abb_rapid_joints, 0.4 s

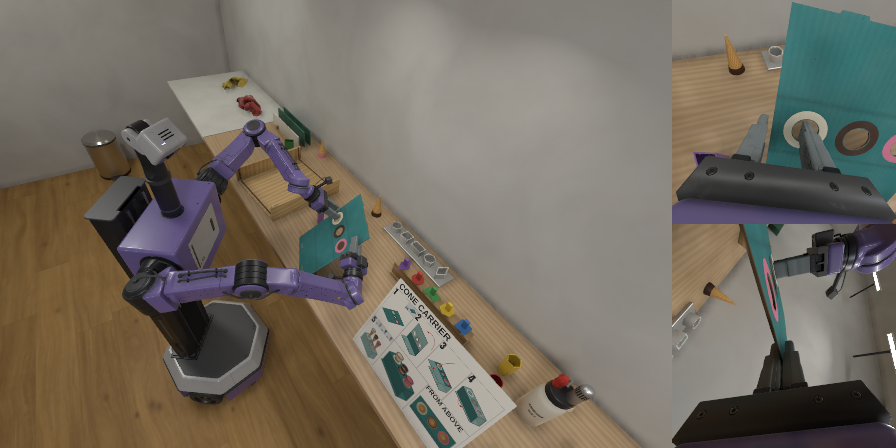R joints 107 -7 13 51 -112 97 69, 646 76 218, 3 98 19, -72 -11 69, 6. L joints 133 63 51 125 38 75 57, 560 265 174, 72 11 -69, 15 -99 0, 44. Torso joints 663. Base. Camera 565 -686 1065, 0 70 -71, 100 7 7
T_ROB_R: MoveAbsJ [107.4,-6.5,12.5,51.0,-112.1,96.8,68.9], vmax, fine, tool0;
T_ROB_R: g_MoveTo 6.4;
T_ROB_L: MoveAbsJ [132.8,63.0,50.8,124.9,38.3,74.8,56.8], vmax, fine, tool0;
T_ROB_L: g_MoveTo 44.0;
Set_torso [663.4];
Set_base [0.0,0.0,0.0];

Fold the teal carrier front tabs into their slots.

T_ROB_R: MoveAbsJ [107.6,-6.6,12.6,51.3,-112.0,96.8,68.8], vmax, fine, tool0;
T_ROB_R: g_MoveTo 0.0;
T_ROB_L: MoveAbsJ [135.0,65.8,50.6,127.9,38.9,75.8,54.4], vmax, fine, tool0;
